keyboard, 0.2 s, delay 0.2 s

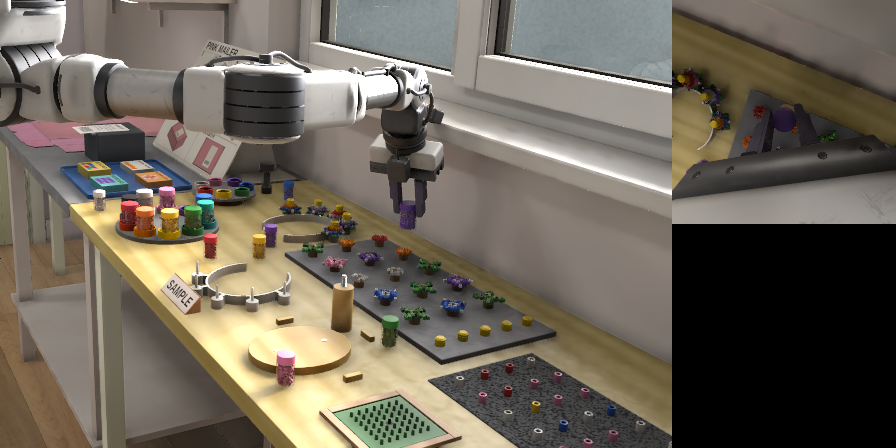R 143 398 1348, 15 94 30, 90 0 -43, 29. Base. Camera 488, 2 31 95, 100 -5 0

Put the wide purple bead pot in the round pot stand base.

> a45 r3 w18 q8 x5
